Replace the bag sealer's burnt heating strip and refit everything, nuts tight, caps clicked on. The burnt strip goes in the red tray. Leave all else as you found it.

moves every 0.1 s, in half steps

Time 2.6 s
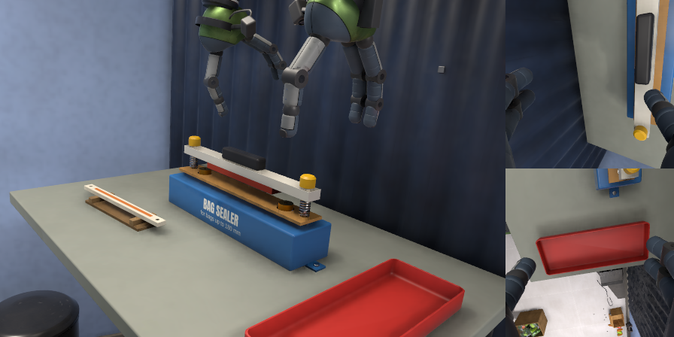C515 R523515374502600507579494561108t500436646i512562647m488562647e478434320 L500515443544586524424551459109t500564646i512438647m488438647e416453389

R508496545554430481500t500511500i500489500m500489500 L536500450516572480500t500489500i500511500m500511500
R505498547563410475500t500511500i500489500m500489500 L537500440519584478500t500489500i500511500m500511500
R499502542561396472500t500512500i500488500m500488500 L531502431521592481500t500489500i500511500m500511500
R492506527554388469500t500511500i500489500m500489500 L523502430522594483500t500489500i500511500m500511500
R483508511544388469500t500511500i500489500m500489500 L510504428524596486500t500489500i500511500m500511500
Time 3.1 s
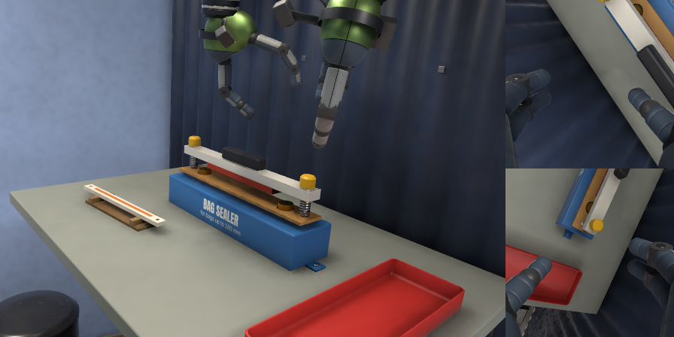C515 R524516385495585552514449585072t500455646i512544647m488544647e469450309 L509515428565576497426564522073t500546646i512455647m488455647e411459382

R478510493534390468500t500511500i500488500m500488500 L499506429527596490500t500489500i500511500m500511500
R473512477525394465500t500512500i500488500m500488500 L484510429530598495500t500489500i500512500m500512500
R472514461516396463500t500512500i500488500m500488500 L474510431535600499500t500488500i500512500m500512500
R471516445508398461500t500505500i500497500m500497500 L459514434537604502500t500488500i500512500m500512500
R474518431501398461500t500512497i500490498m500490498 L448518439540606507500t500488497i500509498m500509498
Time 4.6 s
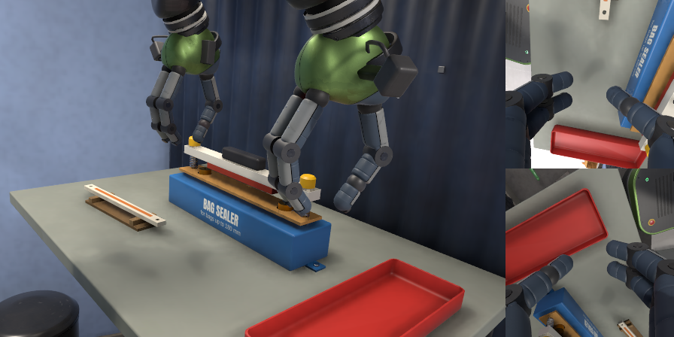C515 R518529343493600498407492465033t500475645i512524646m488524646e442473279 L477529407496600494570507571033t500525646i512475647m488475647e387473364

hold
L497500499
L499498498500500500500
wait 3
R496498498 L496498498
hold
L496498498
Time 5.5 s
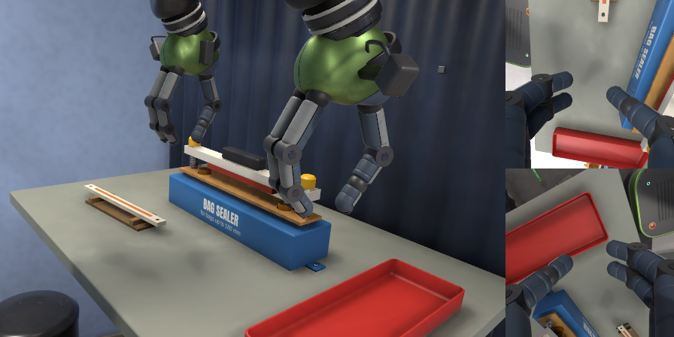C515 R518529342493600497407493464033t500475645i512524646m488524646e442473279 L476529407495600495570507571033t500525646i512475647m488475647e386473364

hold
hold
B501501501
B507505504
B518512509
B529520516
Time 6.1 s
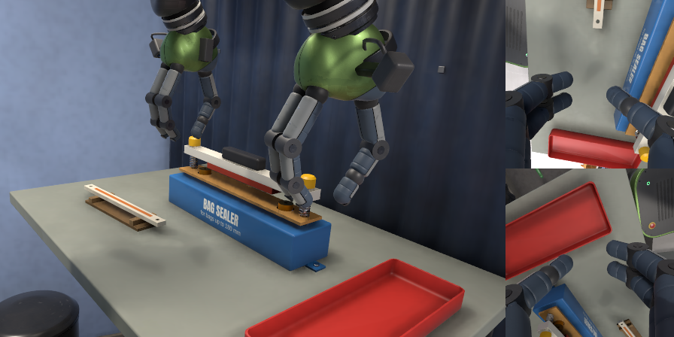C515 R519528349493600498408493462033t500475645i512524646m488524646e443473283 L476528413496600495569506572033t500525646i512475647m488475647e387473368

B538526521
B544530524
B546532525
B545532525
B540528522
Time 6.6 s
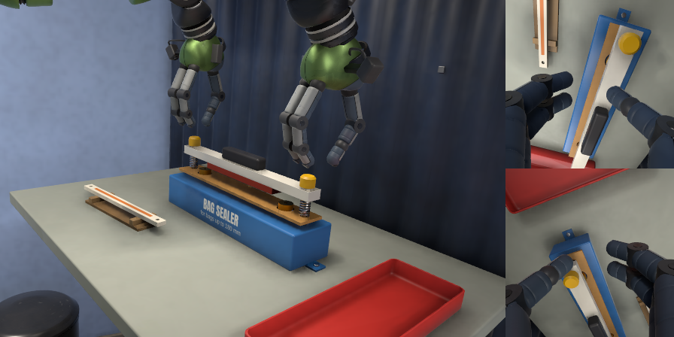C515 R524529392493600496412492454033t500475645i512524646m488524646e454473316 L476530451496600494562508578033t500525646i512475647m488475647e391473395

B532522518
B521515512
B510508506
hold
hold
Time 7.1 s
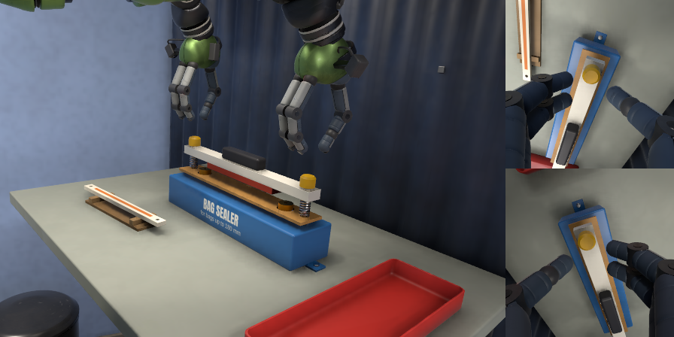C515 R524529405494600496413493451033t500475645i512524646m488524646e457474330 L474529462496600494560507580033t500525646i512475647m488475647e391473407

hold
R501500502
hold
hold
hold
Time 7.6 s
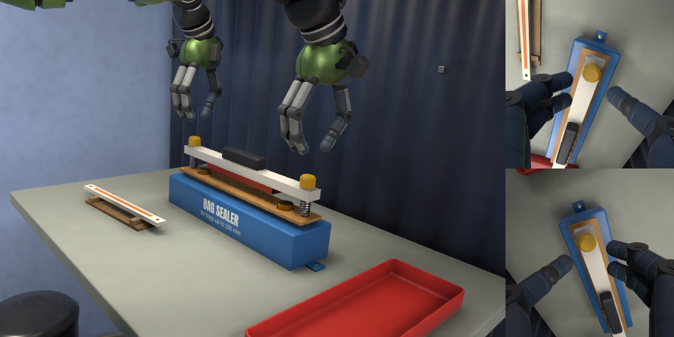C515 R524529405494600496413493451033t500475645i512524646m488524646e458473330 L474529462496600494560507580033t500525646i512475647m488475647e391473407

hold
hold
hold
hold
hold
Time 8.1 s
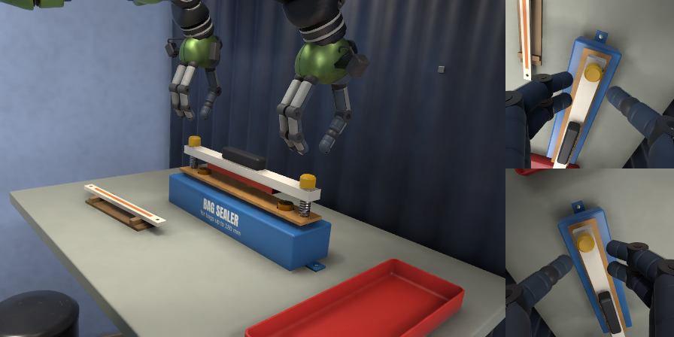C515 R524529404494600496413493451033t500475645i512524646m488524646e458473330 L474529462496600494560507580033t500525646i512475647m488475647e391473407

hold
hold
hold
hold
hold
R500516500 L497516499
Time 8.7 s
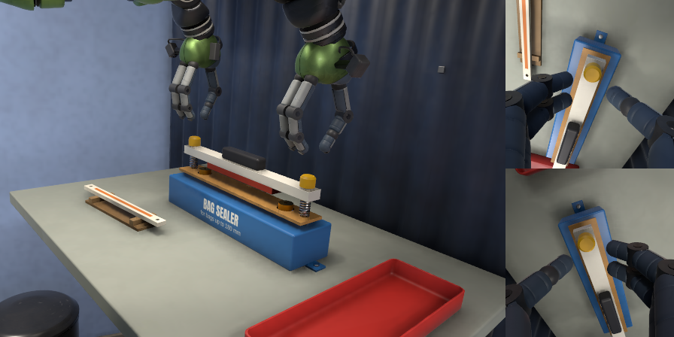C515 R524529404494600496413493451033t500475645i512524646m488524646e458473330 L474529462496600494560507580033t500525646i512475647m488475647e391473407

R501534502 L498532501
R501550502 L498550501
R500556500 L500554500
R499550498 L499548498
R499536498t500504500i500496500m500496500 L499534498t500495500i500505500m500505500
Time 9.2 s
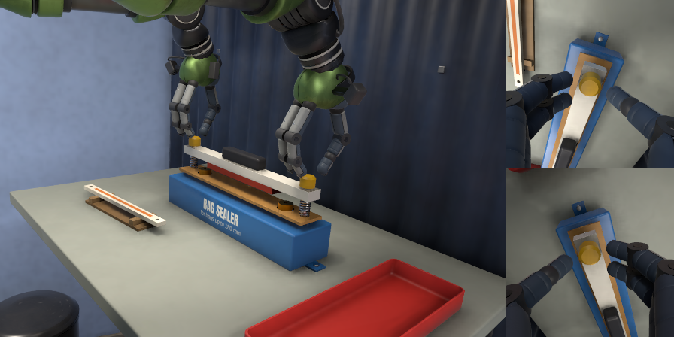C515 R524538405493600496413492451033t500475645i512524646m488524646e458473331 L474538462496600494560507580033t500525646i512475647m488475647e392473408

R499522498t500505500i500495500m500495500 L499520498t500494500i500506500m500506500
Rt500505500 L497510499
R499504498t500505500i500495500m500495500 L497504499t500494500i500506500m500506500
Rt500505500i500495500m500495500 Lt500494500i500506500m500506500
Rt500505500i500495500m500495500 Lt500499500i500506500m500506500
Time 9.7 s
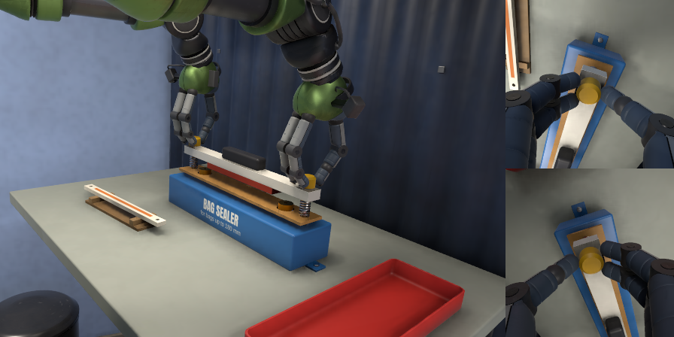C515 R525542405494600496413493451019t500481646i512518647m488518647e459473331 L474542462496600494560507580018t500518646i512483647m488483647e392473408

Rt500499500i500495500m500495500 L499500498i500506500m500506500
Rt500499500i500495500m500500499 Lt500490496i500506497m500507497
Rt500510496i500494497m500493497 Lt500475488i500517492m500517492
Rt500526488i500484493m500482493 L500498500t500463478i500526486m500526486
R500496500t500535480i500476488m500474488 Lt500461475i500529484m500529484
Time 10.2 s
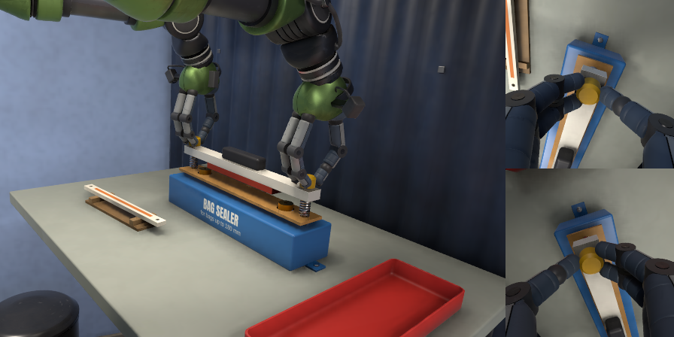C515 R525542405494600496413493451014t500484645i512514646m488516646e459473331 L474542462496600494560507580013t500516645i512486646m488486646e392473408

R497490499t500528485i500480491m500478491 L497490499t500463476
R496486497t500526486 L496486497t500464477
R496480497t500529483i500478489m500475488 L496480497
R497472499t500532480i500475487m500472486 L496472497
R495470498t500535478i500472485m500469484 L496472497
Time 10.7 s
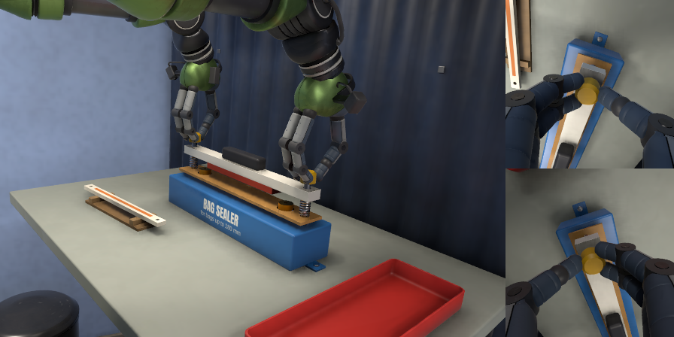C515 R525540405494600496413493451012t500486644i512514646m488516646e458473331 L475540463496600494559507580012t500515644i512486646m488486646e391473407

R496476497t500532480i500474486m500471485 L497478499
R500482500t500527485i500478489m500475488 L500480500
R502484499t500524488i500480491m500477490 L500482500
R500488500 L500488500
hold
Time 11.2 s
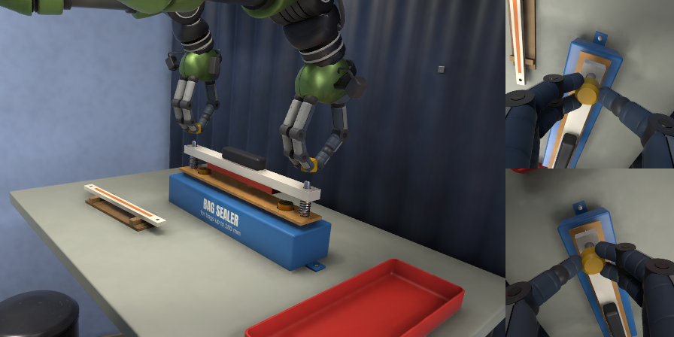C515 R525536405494600496413493451012t500486644i512514646m488516646e458473331 L474535462496600494560507580012t500515644i512486646m488486646e391473407

hold
hold
hold
hold
hold
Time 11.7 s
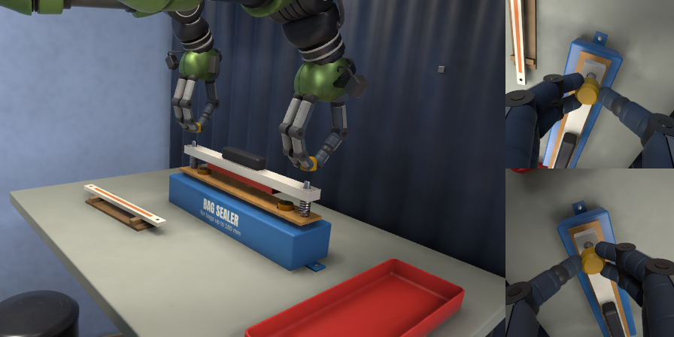C515 R524535405494600496413493451012t500485644i512514646m488516646e458473331 L474535462496600494560507580012t500515644i512486646m488486646e391473407

Lt500465478i500530483m500530483
R500498500
hold
hold
L500500500
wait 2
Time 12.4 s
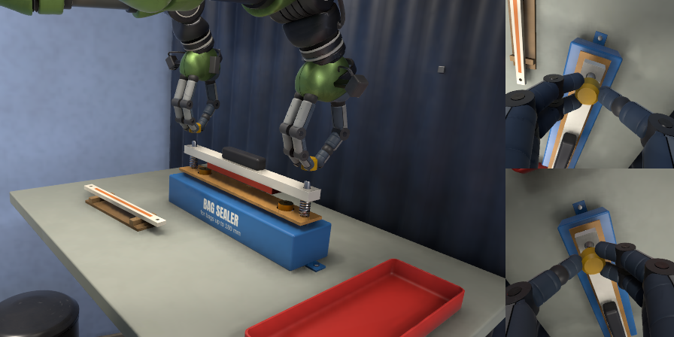C515 R525535405494600496413493451012t500485644i512514646m488516646e458473331 L474535463496600494560507580012t500515644i512486646m488486646e392473408

R512504479t500520491i500483492m500481491 L481502516t500469483i500526486m500526486
R527512459t500517493i500486493m500483493 L464510531t500474487i500522489m500522489
R541538436t500514495i500488495m500485494 L443538549t500478490i500519491m500519491
R546568429t500513495i500489495m500486494 L435568555t500480492i500518492m500518492
R542600434t500512496i500490496m500487495 L440600551t500481493i500517493m500517493
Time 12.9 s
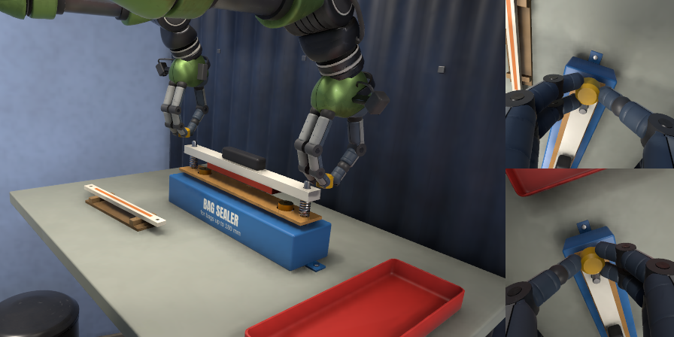C515 R531541396493600496413492451013t500484645i512514646m488516646e459474328 L467541470496600494560507580013t500516645i512486646m488486646e389473408

R535618448 L453618542t500482493i500516493m500516493
R523626465t500514495m500487495 L469626528503502501500t500483494i500515494m500515494
R514624478t500515494i500489496m500486495 L479624517i500514494m500514494
R505600487m500486494 L490600507t500484494
R501572493t500512496i500491497m500489496 L494570501t500488496i500510496m500510496
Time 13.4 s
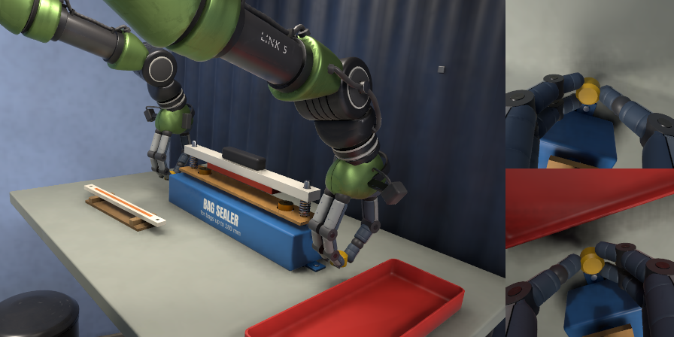C515 R536567389493600496413492451014t500484645i512514646m488516646e466472332 L460567476495600494560507580014t500517645i512486646m488486646e393471415

R498540496t500504499i500497499m500496499 L496538497t500496499i500504499m500504499
R499518498t500499500i500501500m500501500 L496518497t500501500i500499500m500499500
Rt500498500i500502500m500502500 Lt500502500i500498500m500498500
R496502497t500496500i500503500m500503500 Lt500503500i500497500m500497500
R497502499500502500500t500495500i500504500m500504500 Lt500505500i500496500m500496500
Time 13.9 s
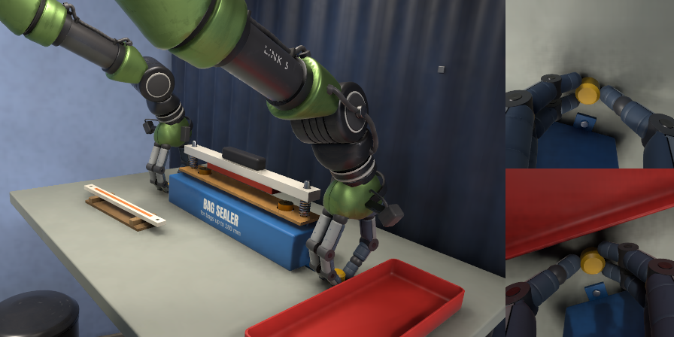C515 R536572388494600497413493451017t500483645i512516646m488518647e468470334 L460572476496600495560507580018t500518645i512484647m488483647e395470417

R499502498t500495500 Lt500506500i500494500m500494500
Rt500495501 Lt500507501
Rt500494501 Lt500508501i500497500m500498500
R499496498t500490502i500504500m500503500 L498496501t500511501i500497500m500497500
R497478499t500485502i500508500m500506500 L498478501t500515501i500494500m500494500
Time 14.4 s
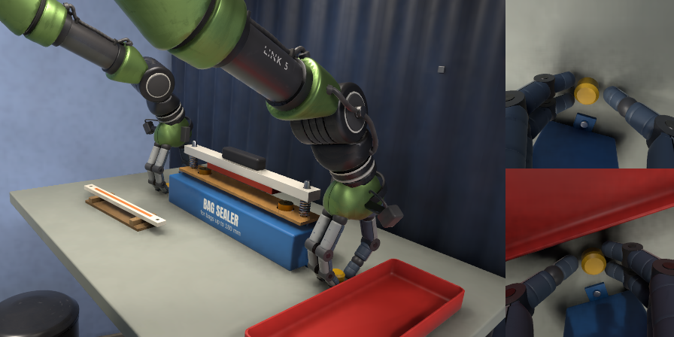C515 R536572388494600497413493452025t500479644i512520646m488522647e468470334 L460572476496600495560506580030t500524645i512477647m488478647e395470417

R496452502500498500500t500485501m500506500 L499450498t500514501
R488418512500496500500t500494500 L506414493t500504500
R478394524500494500500t500501500i500503500 L510388484500502500500t500497500
R464384537500490500500t500504500 L523378469499506498500t500494500
R456386547502488499500 L538384453499512498500
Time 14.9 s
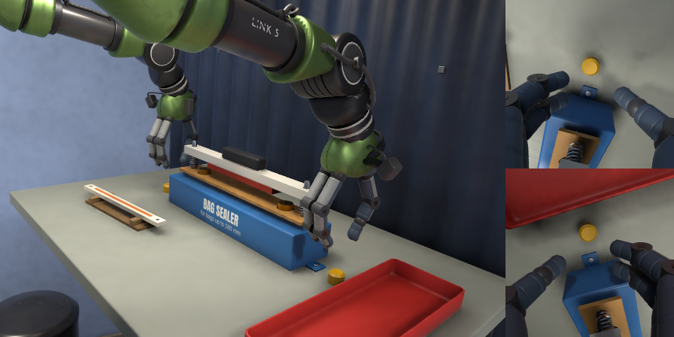C515 R534556392494600496414493449042t500469646i512528646m488528647e461473329 L462555474496600495561506579043t500532646i512472647m488472647e389473410

R450394559502486499500 L557404438500516500500
R446404568500484500500 L572426424500520500500
R439422577500482500500 L582454415500520500500
R436444579500482500500 L581478413501520497500
R442490569502484499500 L562500429501516497500
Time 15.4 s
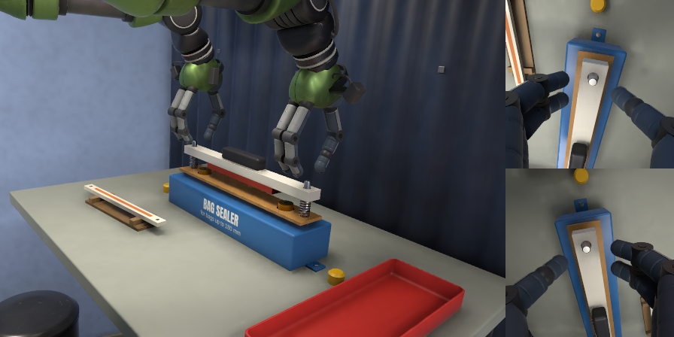C515 R522537407496600496421494439041t500470646i512528646m488528647e457474330 L477540459496600496571506570041t500530646i512472647m488472647e391473407

R454534553502488499500 L540516450499512498500
R471562532 L521532475
R486562513t500505500i500496500m500495500 L508540489t500495500i500505500m500505500
R495544504t500512500i500489500m500489500 L501534497t500488500i500511500m500511500
R500524500t500505499i500497499m500496499 L497520499t500495499i500504499m500504499
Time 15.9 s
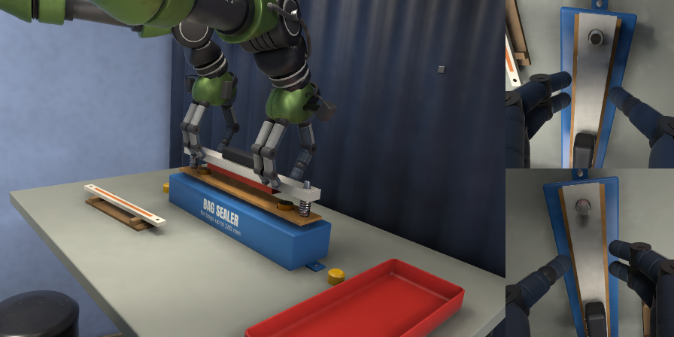C515 R516546414496600496424495435033t500475646i512525647m488524647e457473334 L483546452496600496575505566032t500525646i512476647m488476647e395472406

Rt500502500i500498500m500497500 L497508499t500497500i500503500m500503500
Rt500504500i500495500 Lt500497499i500503499m500503499
Ri500496500m500500501 Lt500490497i500508498m500508498
Ri500495500m500501500 Lt500485494i500512496m500512496
Rt500504498i500497499m500496499 Lt500483494i500513496m500513496
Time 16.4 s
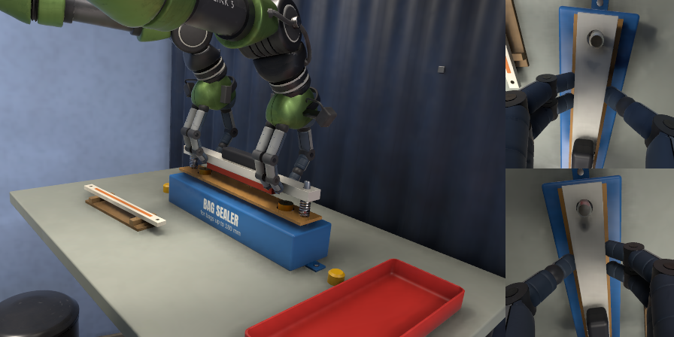C515 R516547414496600497424495435025t500479646i512521647m488523647e458473334 L483547452496600496575505566023t500520645i512480646m488480646e395472406

R497494499t500510496i500492497m500491497 L499494498t500485494
R497474499t500516493i500487495m500486495 L499474498t500485495
R497450499t500515494m500488496 L499450498
R497434499t500515494i500487496m500487496 L499432498
R495434494500498500500 L495432494
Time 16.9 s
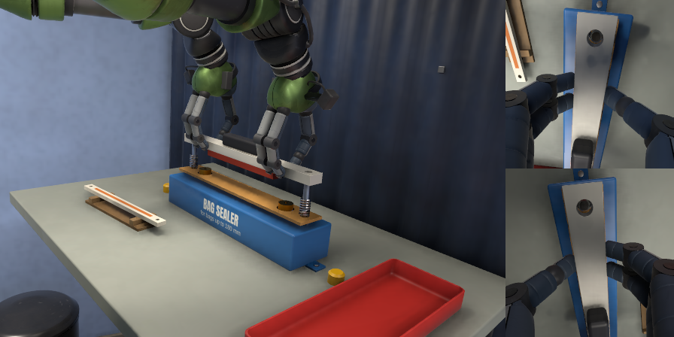C515 R516540414496600497424495435023t500481645i512520646m488521646e457473333 L483539452496600496575505566023t500520645i512480646m488480646e393473406

R483462477 L483460479
R467496458 L467496458
R447530434 L447530434
R434546416 L434546416
R427556406 L427556406
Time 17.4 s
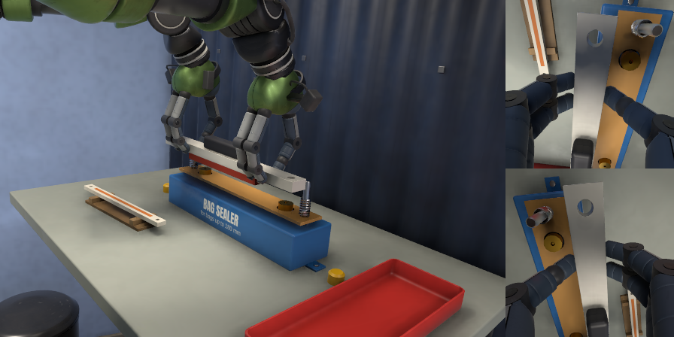C515 R507542403496600497425495434023t500481645i512520646m488520646e450476322 L474542441496600496575505566023t500520645i512480646m488480646e384475400

R423560403 L424560405
R424564405 L424564405
R427566406 L425566407
R428568408 L426568409
R432568413 L430570413
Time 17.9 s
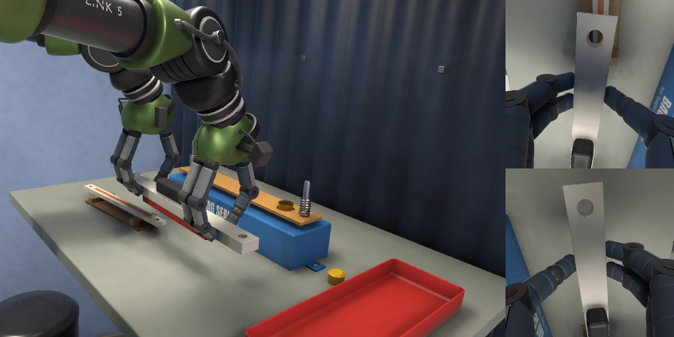C515 R491557382496600497425495434023t500481645i512520646m488520646e438476303 L458557420496600496575505566023t500520645i512480646m488480646e366476394

R443564427 L442564428
R457558447 L457558447
R475550470 L476550472
R490544487t500511496i500490497m500491497 L488544488t500489496i500510497m500510497
R498530496t500504499i500496499m500497499 L496530497t500496499i500503499m500503499
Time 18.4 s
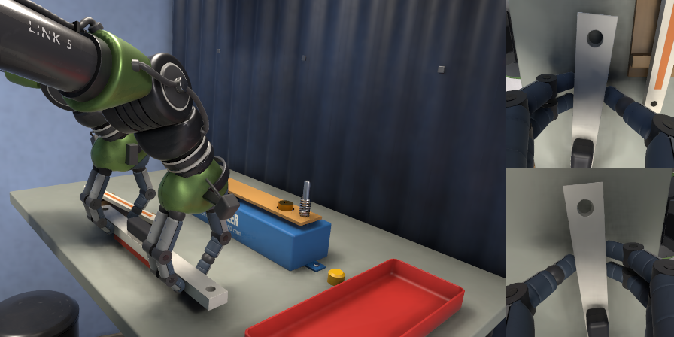C515 R484569373496600497425495434023t500480645i512521646m488521646e434475296 L451569411496600496575505566023t500520645i512480646m488480647e361476394

R500518500t500499500i500501500m500501500 L500518500t500501500i500499500m500499500
Rt500498500i500502500m500502500 Lt500502500i500498500m500498500
Rt500497500i500503500m500503500 L497500499t500503500i500497500m500497500
Rt500496500i500504500m500504500 Lt500504500i500496500m500496500
Rt500495500 Lt500505500i500496500m500496500
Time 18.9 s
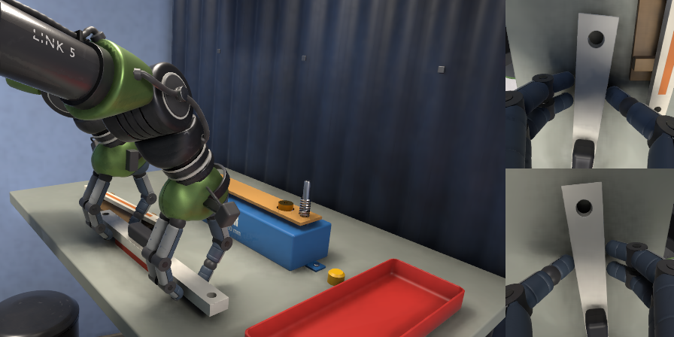C515 R484570373496600497425495434031t500476645i512524647m488525647e434475297 L451570411496600496575505566032t500524645i512476647m488476647e362476394

hold
R499496498 L500496500
R499474498i500501500m500501500 L500474500
R504448503500502500500 L501446506
R521420517500504500500 L511420528500498500500
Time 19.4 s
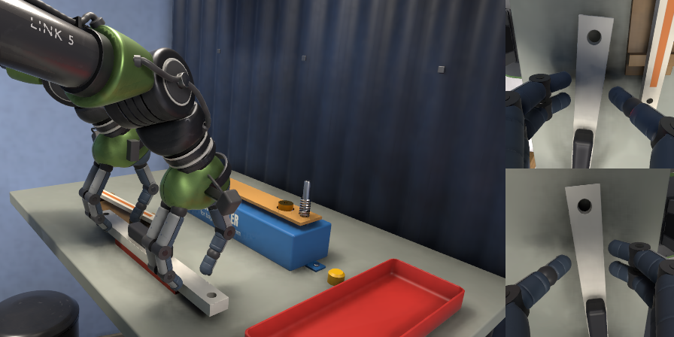C515 R485565374496600497424495435036t500473645i512526647m488526647e434474296 L451565412496600496575505566037t500527645i512474647m488474647e361476394

R541406531500506500500t500503500i500496500m500496500 L523404553501494502500t500497501i500504500m500505500
R562402548500508500500t500504500i500495500m500495500 L538402580501490502500t500496501i500505500
R577408559500512500500t500504500i500495500m500495500 L545408596500488500500t500496500i500505500m500505500
R587416567500514500500t500501500i500499500m500499500 L550418607502488499500i500502500m500502500
R591424570500514500500t500504499i500496499m500497499 L553426612502488499500t500494498i500504499m500505499
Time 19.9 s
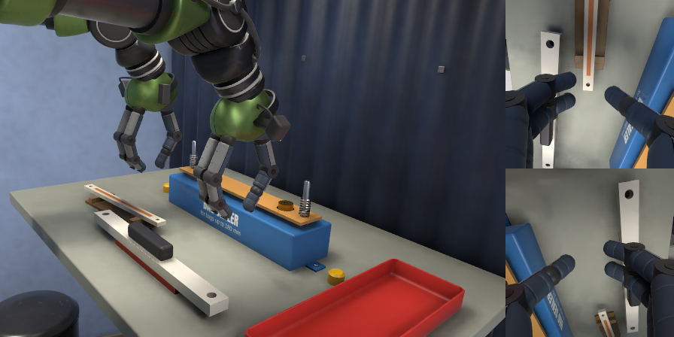C515 R500545385496600497419495441028t500477645i512522647m488522647e438476304 L460545431497600496570505571027t500523645i512479647m488479647e366476394

R594432573500514500500t500501500i500499500m500499500 L553434617503486501500t500497499i500502499m500502499
R597440574500514500500t500504499i500496499m500496499 L554442618501486502500t500494499i500505499m500505499
R599458575500514500500t500500501i500500501m500500501 L555460620501486502500t500501501i500499501m500498501
R594484573499514498500t500502500i500498500m500498500 L554482618502486499500t500502501m500498501
R572528554499510498500t500499501i500501501m500501501 L541524591502488499500
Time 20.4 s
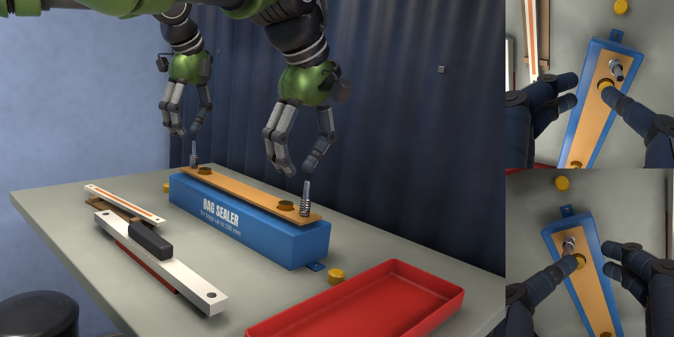C515 R521537402495600497414495450023t500480645i512519647m488520646e453475325 L472536457497600496562506578023t500521645i512480647m488480647e385475403

R543566535i500501500 L526562559i500499500
R518580514502504499500m500501500 L510580526
R504572503502502499500t500504500i500495500m500495500 L502576508t500496500i500505500m500505500
R498548496t500505500m500494500 L497552499
R498526496t500505500i500495500 L497526499t500495500i500505500m500506500
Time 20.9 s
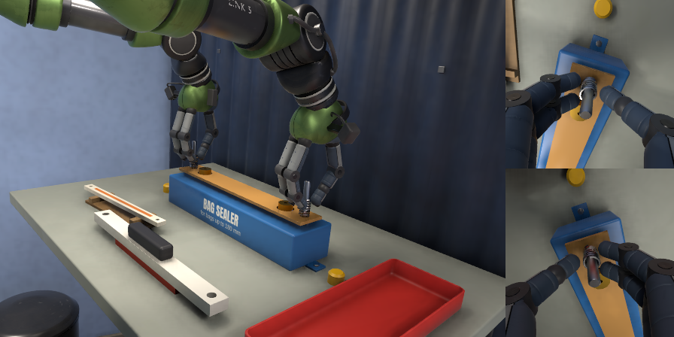C515 R525550405495600498413494451018t500482645i512517647m488517647e459473332 L474550463497600496560505580019t500519645i512483647m488483647e393473408

Rt500505500i500494500m500494500 Lt500495500i500506500m500506500
Rt500505500i500494500m500494500 L500502500t500496500i500505500m500506500
Rt500505500i500494500m500494500 Lt500495500i500505500m500506500
Rt500500499i500499500m500497500 Lt500501500i500506500m500506500
Rt500504498i500496498m500496498 Lt500498499i500503499m500502499
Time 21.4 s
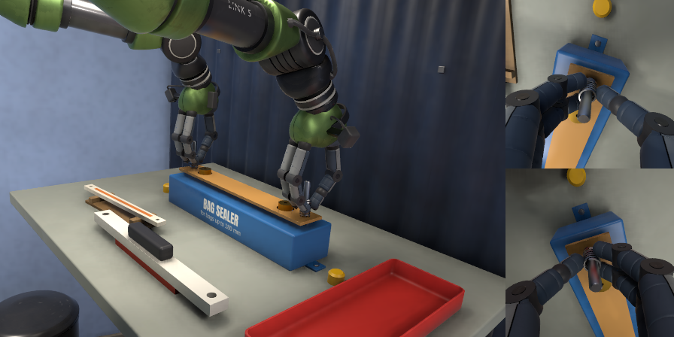C515 R525552405495600498413495451008t500486646i512512647m488511648e459473332 L475552463497600496560505580008t500514646i512488647m488489648e393472408

Rt500508497i500494497m500494497 Lt500493497i500505497m500505497
Rt500512495i500492496m500492496 Lt500488495i500507496m500507496
R500484500 L497484499
R499458498i500492497m500492497 L497458499i500508497m500508497
R497426499 L497426499
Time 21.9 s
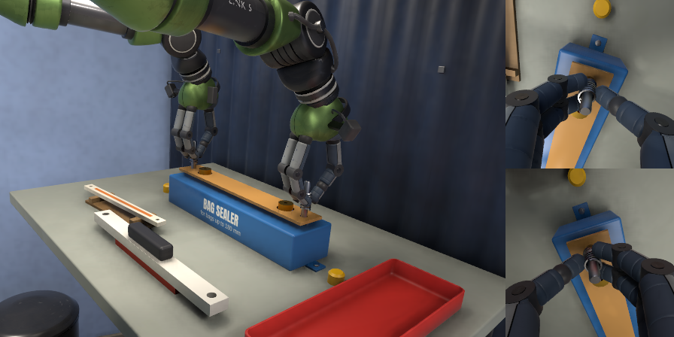C515 R525548405495600498413495451006t500488645i512511646m488511647e459473332 L474548463497600496560505580006t500513644i512489646m488490647e392473408

R496396497 L497396499
R494400487 L488400497
R490434469 L468434493
R484490448 L447490490
R478546431 L429546489
